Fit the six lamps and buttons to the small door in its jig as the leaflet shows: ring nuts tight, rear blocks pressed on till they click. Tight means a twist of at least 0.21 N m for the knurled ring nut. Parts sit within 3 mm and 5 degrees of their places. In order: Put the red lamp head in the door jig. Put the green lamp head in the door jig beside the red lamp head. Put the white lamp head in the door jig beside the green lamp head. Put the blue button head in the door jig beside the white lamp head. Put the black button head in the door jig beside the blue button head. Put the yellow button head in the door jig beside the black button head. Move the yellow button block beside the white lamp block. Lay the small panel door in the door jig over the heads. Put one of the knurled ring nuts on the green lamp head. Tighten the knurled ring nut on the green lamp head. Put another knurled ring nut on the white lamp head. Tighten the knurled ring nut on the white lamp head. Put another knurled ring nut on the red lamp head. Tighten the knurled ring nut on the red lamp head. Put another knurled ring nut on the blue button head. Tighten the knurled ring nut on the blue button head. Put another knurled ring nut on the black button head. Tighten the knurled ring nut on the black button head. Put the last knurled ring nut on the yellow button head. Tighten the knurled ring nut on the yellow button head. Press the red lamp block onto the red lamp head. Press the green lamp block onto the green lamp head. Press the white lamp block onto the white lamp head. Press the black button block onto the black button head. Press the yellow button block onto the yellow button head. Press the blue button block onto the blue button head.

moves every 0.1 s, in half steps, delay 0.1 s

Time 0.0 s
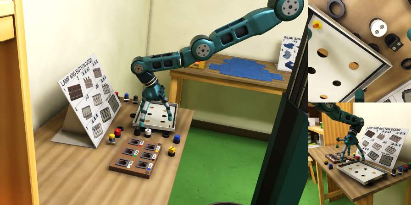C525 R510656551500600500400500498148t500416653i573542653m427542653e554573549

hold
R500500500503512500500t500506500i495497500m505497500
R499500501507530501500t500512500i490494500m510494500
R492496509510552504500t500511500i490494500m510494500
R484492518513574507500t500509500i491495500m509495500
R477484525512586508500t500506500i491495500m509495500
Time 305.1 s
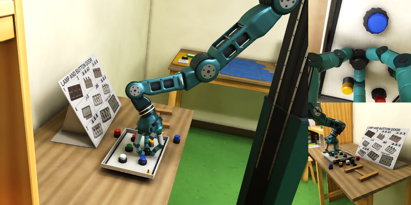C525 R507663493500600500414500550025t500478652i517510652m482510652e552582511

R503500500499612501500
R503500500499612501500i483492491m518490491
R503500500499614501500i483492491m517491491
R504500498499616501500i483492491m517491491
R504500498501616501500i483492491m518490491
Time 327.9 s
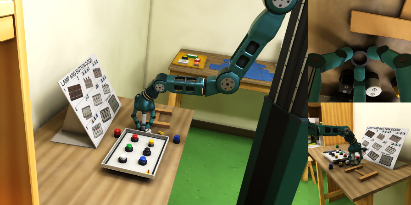C525 R502670551501600500588499453027t500479654i519511654m481511654e580598528

R500486500t500508495i488493493m511494493
R500476500t500508496i489494494
R500468500
R500464500
R500466500i490494495
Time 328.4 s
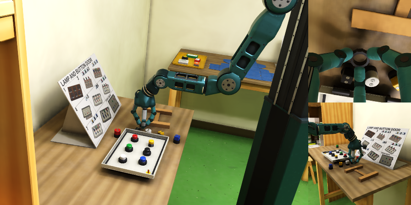C525 R502664550500600500588500453026t500479652i519511652m481511652e581598527

R500480500500500500500
hold
hold
R501472496500498500500
R502448483500494500500
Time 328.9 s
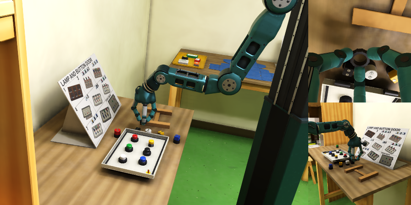C525 R502660550500600500588500453026t500479652i519511652m481511652e582598527

R505446445500484500500
R508456409500474500500
R509470386500468500500
R511480376499464499500
R511486376499464499500
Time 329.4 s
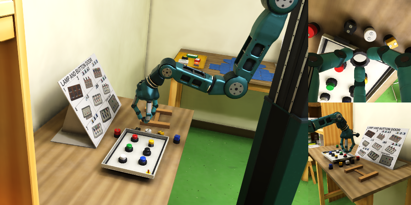C525 R504648530500600500596500472026t500479652i519511652m481511652e586600523

R511488379499464499500
R508488391499468499500
R506490408499472499500
R504492430499478499500
R504496452499484501500
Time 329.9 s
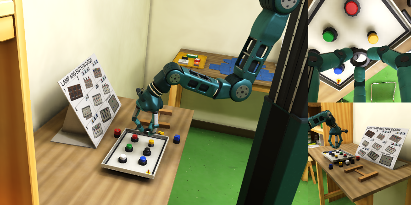C525 R506645501500600501600500502026t500479652i519511652m481511652e587600517

R502498474499492501500
hold
R500500500499500499500
hold
B499500499
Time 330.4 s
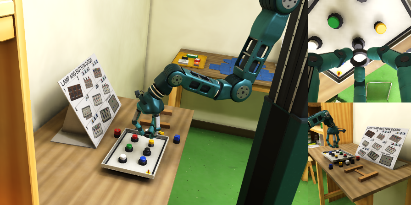C525 R507644496500600500600500508026t500479652i519511652m481511652e586600515

B494500490
B485500475
R503496503 B480501463
B482501463
R504496504 B491500479
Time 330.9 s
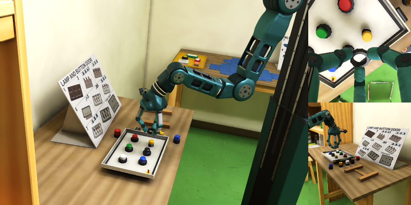C525 R511644505501600500600499501026t500479652i519511652m481511652e590600519

hold
R490506493
hold
hold
hold
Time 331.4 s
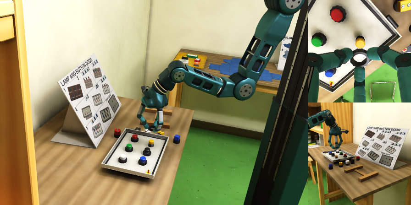C525 R510644508501600500600499499026t500479652i519511652m481511652e592600521

hold
R501500501
hold
hold
R497522497
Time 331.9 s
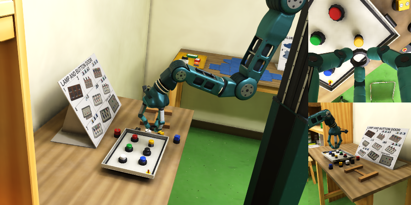C525 R511644508500600500600500499026t500479652i519511652m481511652e592600521

R500542500
R501546501
R499538501
R497524500
R499508499i491494496m510493495
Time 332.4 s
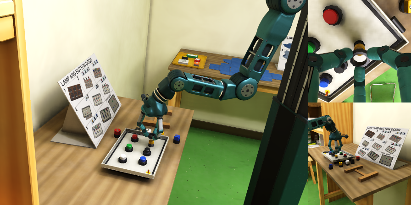C525 R511654508501600500600499499026t500479652i519511652m481511652e593600521

hold
hold
hold
hold
R501506501
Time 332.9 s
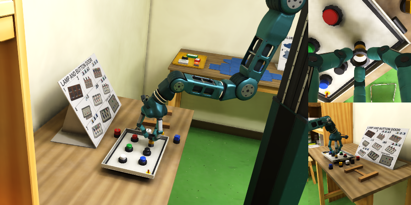C525 R511654508500600500600500499026t500479652i519511652m481511652e593600521

R500512503
R499514501i491493496m509493495
R500516500i491493496m509493495
R500518500i491493496m509493495
R500518500i491493495m509493495
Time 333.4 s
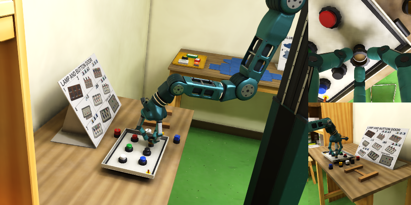C525 R511658508500600500600500499026t500479652i519511652m481511652e593600521

R500516500i491493495m509493495
R500516500i491493495m509493495
R500514500i491493496m509493496
R500508500i491493496m509493496
R500504500i491493496m509493496
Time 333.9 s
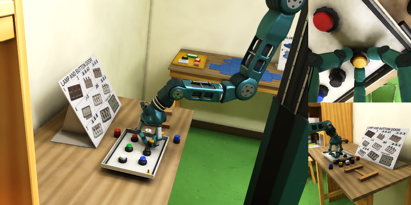C525 R511662508500600500600500499026t500479652i519511652m481511652e593600521

Ri491493496m510493495
Ri491493496m510493495
Ri491493496m510493495
R500500500501508501500i491493495m510493495
R501500501500540500500i491493495m509493495
R501500501500574500500i491493495m509493495
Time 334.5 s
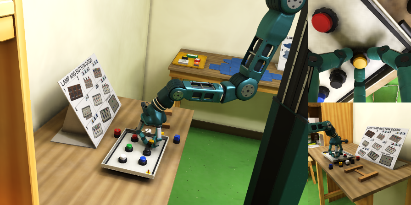C525 R511662508500600500600500492026t500479652i519511652m481511652e593600521

R500500500500596500500i492493496m509493495
R500500500500606500500i492494496m509493495
R500500500500612500500i492493496m509493495
R499500499500614500500i492493496m509493495
R499500499500614500500i492493496m510493495
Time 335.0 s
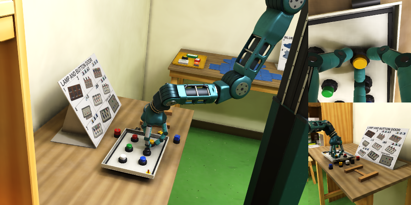C525 R511662509500600499552500415026t500479652i519511652m481511652e584597515

R499500499500614500500i492493496m509493496
R499500499501614499500i492493496m509493496
R499500499499612499500i492493496m509493496
R497500500499612499500i491493496m509493496
R497500500499614499500i492493496m509493496
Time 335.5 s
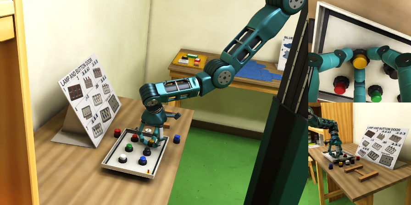C525 R511662509499600501451500413026t500479652i519511652m481511652e565586510

R497500500497614500500i491493496m509493496
R497500500497614500500i491493496m509493496
R497500500497614500500i491493496m509493496
R497500500497614500500i491493496m509493496
R499500501497616503500i491493496m509493496
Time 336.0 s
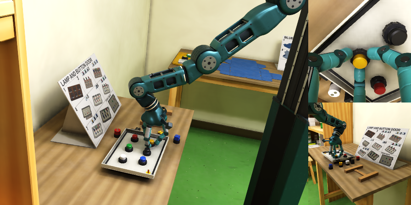C525 R511662509500600502400500500026t500479652i519511652m481511652e552575515

R499500501497616503500i491493496m509493496
R499500501497616503500i491493495m509493495
R499502501497614503500i491492495m509493495
R499502501497614503500i491492495m508493495
R499500501497614503500i491492496m508493496
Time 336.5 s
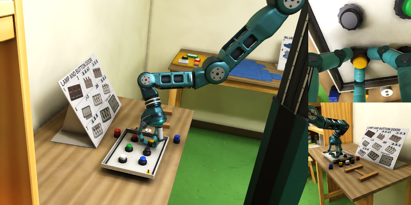C525 R511662508500600502452499588026t500479652i519511652m482510652e565587524

R499500501497616503500i491492496m508493496
R499500501499616504500i491492496m508493496
R499500501499616504500i491492496m508493496
R500502503499616504500i491492496m508493496
R500500503499610504500i491492496m508493496
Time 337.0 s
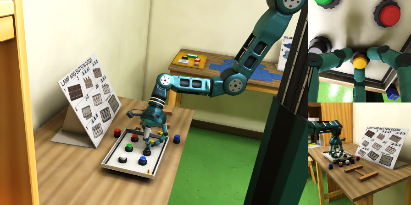C525 R511662508501600501554499584026t500479652i519511652m482511652e584597525

R501500501500602503500i492493496m508493496
R500500500500586503500i492493495m508493495
R500500500500548503500i492492495m508493495
Ri492492495m508493495
R500500500500502503500i492492496m508493496
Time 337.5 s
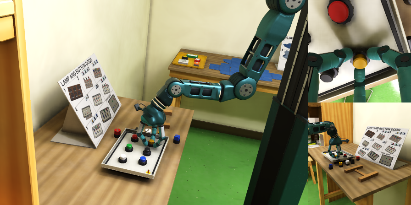C525 R511662508501600500596499530026t500479652i519511652m481511652e593600522

Ri492492496m508493496
Ri492492496m508493496
Rt500505498i495495498m506495498
R499500501t500501499i499499499m501499499
R500500503500498500500t500499500i501500500m499500500
Rt500498500i501501500m499501500
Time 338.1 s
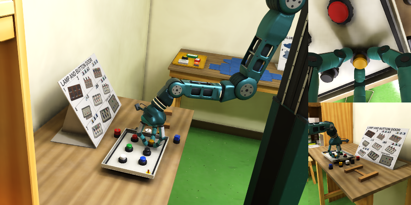C525 R511662508500600500595500530028t500478652i520511652m480511652e593600522

R500500500500488500500t500498500i502501500m499501500
R500500500500452500500t500498500i502501500m498501500
R500500500500420500500t500498500i502501500
R499500501500402500500
R499500501500390500500
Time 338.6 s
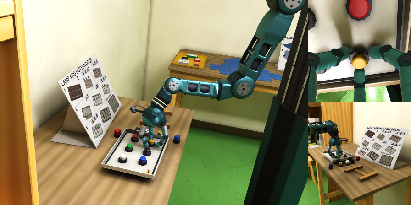C525 R512662509500600500575500567034t500475652i522513652m478513652e591600523

R497500500500386500500t500499500
R497500500500386500500i501501500
R497498500499388499500t500499500m499501500
R499498499500388497500t500499500
R500498500501386499500
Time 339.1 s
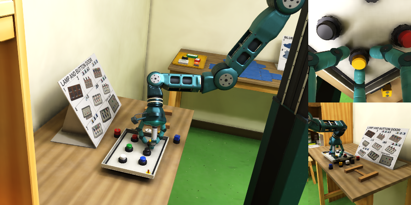C525 R511662509499600500478500598036t500474652i523513652m477513652e575593525

R500500500501386499500
R497500500501386499500
R499498499501386499500
R500498500501386499500
R500500500501386499500
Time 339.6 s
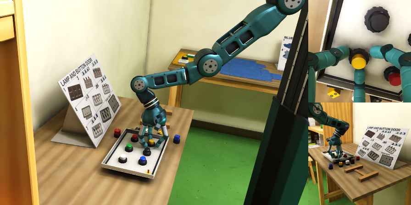C525 R511663509499600500404499528037t500473652i523513652m477513652e556579520

R501500499501386499500
R500498497501386501500
R499500499501388501500
R500500500501388501500
R500500500501386501500
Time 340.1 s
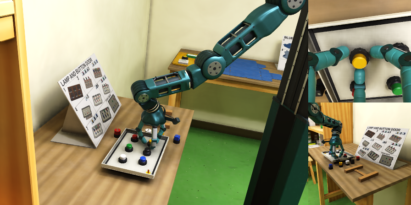C525 R511662508500600499429500429037t500473652i523513652m477513652e556579512

R503502500501386501500
R501502499501386501500
R500502500501386501500
R500500500500386503500
R501500501499386501500
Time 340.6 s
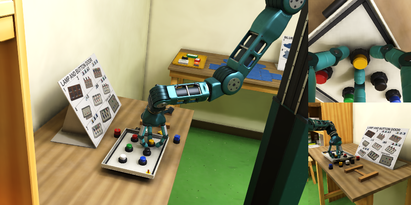C525 R511663508501600500528500404037t500473652i523513652m477513652e575592512

R501500501499386501500
R500500500499386501500
R500500500499392501500
R500500500499400501500
R499500499499422504500
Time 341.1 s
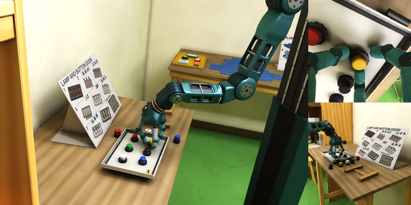C525 R511662509501600501597499476037t500473652i523513652m477513652e591599519

R497500500499460504500
hold
hold
hold
Rt500504500i496498500m503498500
R501502499
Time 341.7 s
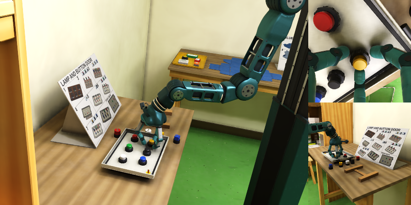C525 R511663509499600500600501502037t500473652i523513652m477513652e594600521

R501502499500502500500t500504500i496498500m503498500
Rt500504500i496498500m504498500
Rt500504500i500500499
R500500500500508500500t500504500i501500500m504498500
R500500500499540499500t500502499i496498499m503498499
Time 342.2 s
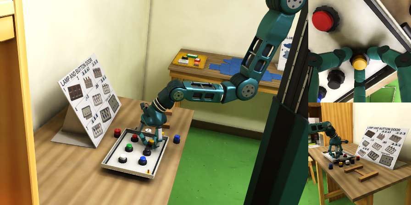C525 R511663508499600500600501501027t500479652i519511652m481511652e594600521

R501500501499576499500t500506497i489494496m509495496
R500502500501596499500t500512494i483490492m515492492
R500500500501608499500t500514494i483490492m516491491
R500500500500614500500
R499500499501614501500t500512495i486492493
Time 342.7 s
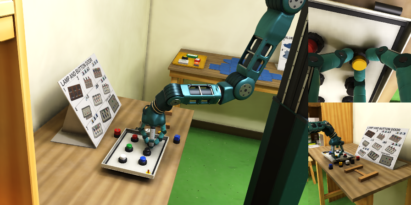C525 R511663508501600500578499437022t500480652i517510652m483510652e588598517

R499500499500614500500
R499498499500614500500m513492493
R499498499500614500500i487492493m513492493
R499498499499614499500
R499498499499614499500m512492494
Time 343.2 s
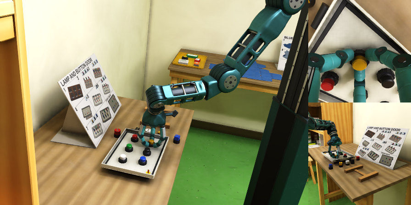C525 R511663508499600500482500402019t500482651i515509651m484509651e569588510

R500498500499614499500m512492494
R499500501499612499500t500511495i485492492m514492493
R499498501499612499500
R499498501500614500500
R499500501499616501500
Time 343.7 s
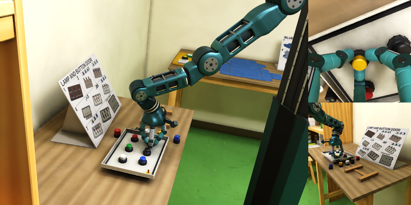C525 R511663508500600500405500468019t500482652i515509651m484509651e552575513

R499500501499614501500
R501500501499612501500
R501500501499614501500
R501500501499614501500
R501500501499614501500
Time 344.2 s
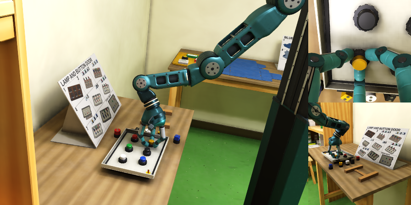C525 R511663508500600501427499568021t500481652i516509652m484509652e560584523

R501500501499614504500
R501500501499616504500
R501500501500616503500
R501500501500614503500
R501500501500614503500
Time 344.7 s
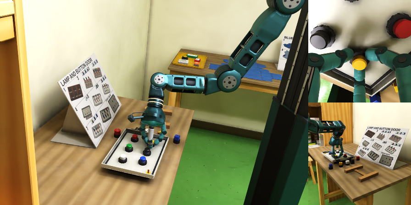C525 R511663508501600500525499597021t500480652i516509652m484509652e580596525

R500500500500608503500
R500500500502602504500
R500498500502584504500t500512495
R499498499502548504500
hold
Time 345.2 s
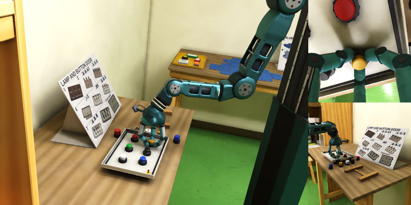C525 R511663508501600499593499536019t500481652i515509651m485509651e593600523

hold
R500496500t500511495i486492493m513493493
R500494500t500505498i493496497m506496497
Rt500501500i499500500m501500500
R500496500500498500500t500500499i500500499m500500499
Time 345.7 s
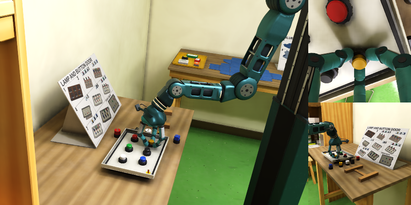C525 R511663508500600500596500529022t500480653i517510652m484509652e594600522

Rt500500499i500500499m500500499
R499498501500492500500t500500499i500500499m500500499
R499498501501460501500t500498499i501501499m498501499
R500498500500426500500t500495499i504502499m496502500
R501500501500406500500t500495499i505503499m495503500
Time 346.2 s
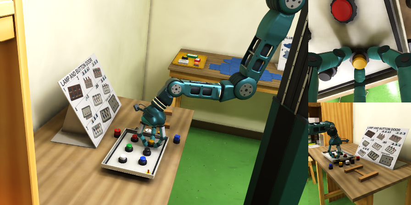C525 R511662508500600500591500542029t500477653i520511653m480511652e593600523

R499500501500398500500
R497500500500394500500t500499500i502501500m498501500
R497500500500394500500i500500501
R500500500500392500500t500501501
R500500500501394499500
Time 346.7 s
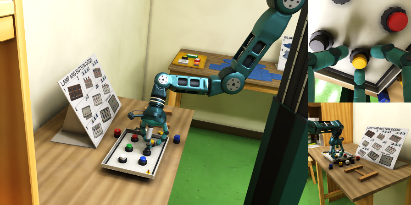C525 R511662508499600501519500598039t500472652i524514652m476514652e580596525

R500500500500394497500
R499500501500394497500
R499500501501394499500
R500500500501394499500
R500500497501394499500
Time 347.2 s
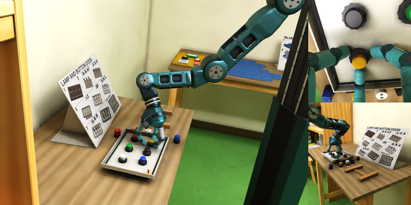C525 R511662509499600500427499569038t500473653i524514653m476514652e562584523

R500500497500394500500
R500500500500394500500
R500498500503394500500
R500498497503394500500
R501500499500394500500
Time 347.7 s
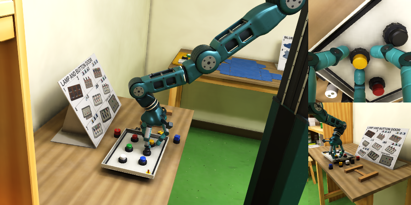C525 R511662509500600500403500476038t500473653i524514653m476514652e552575514

R501500499500426500500
R503500500503468500500
hold
hold
hold
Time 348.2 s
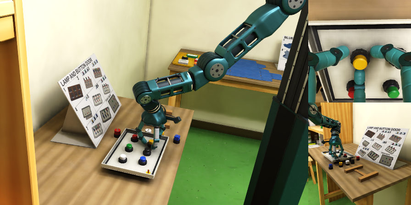C525 R511662508500600501429501429038t500473653i524514653m476514652e558580511

hold
R499502499t500505500i496498500m502499501
R499504499499502501500t500506500i495497500m503498501
Rt500506500m504498500
Rt500501500i495497500m505497500
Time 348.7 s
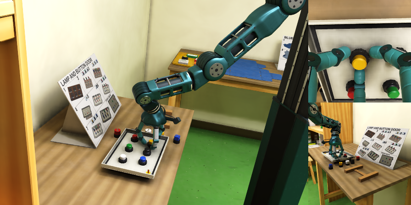C525 R511663508500600500429500430033t500476653i521512653m477513653e558580511

R500502500500502500500i495497500m505497500
R500502500500510500500i495497500m505497500
R500502500500546500500i494497499m505497499
R500502500500584500500i494497499m506497499
R499504501500602500500i497498499m506497499
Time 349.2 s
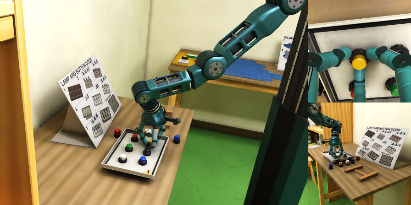C525 R511663508499600500419500441025t500477653i517510653m482510653e556578511

R499502501499606499500t500506498i493496497m507496497
R501504501499608499500t500512495i487492493m513492493
R501504501497606500500t500515493i482490489m517490489
R504502501499606501500i483490490m517490490
R503502500499608501500
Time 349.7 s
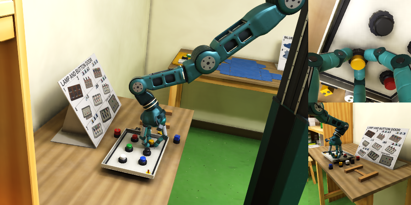C525 R511663508500600501406499535019t500480652i514508652m485509652e554578520

R503502500497606500500t500512495m516491491
R503502500497606500500
R501502499500606500500
R501502499500606500500
R501502499500606503500
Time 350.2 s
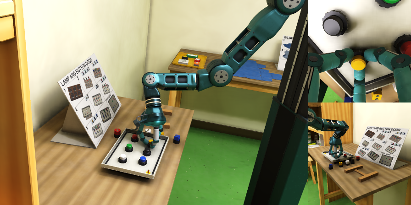C525 R511663509501600501479499598019t500481651i514508652m485509652e571591525

R501502499500608503500
R501502499500608503500
R500502497501606501500
R500502497501600501500
R500502497500594503500
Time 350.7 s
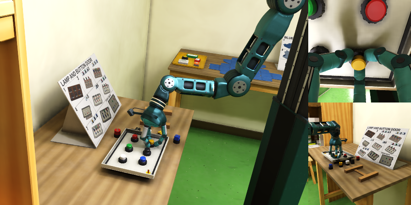C525 R511663509501600500571499570019t500481651i514508652m485509652e589599524

R497502497500566503500
R497502497500528503500
hold
hold
R497502500503498500500
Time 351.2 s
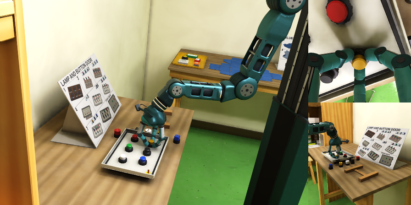C525 R511663508500600499596501529019t500481651i515509652m485509652e593600522

Rt500510496i484491491m514492492
R499498499t500503498i493496495m506497496
Rt500495500i504502499m496502499
R499498501500498500500t500492501i508505500m492505501
Rt500492501i508505500m491505501
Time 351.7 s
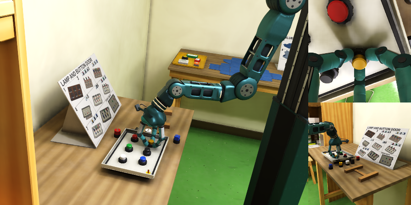C525 R511663508500600500596500529022t500480651i517510652m484509652e593600522

R500498500
R500500500501480499500i502501500m497502500
R500500500501444499500t500500501m499500500
R499500501500416500500t500501500m501500500
R499500501500400500500
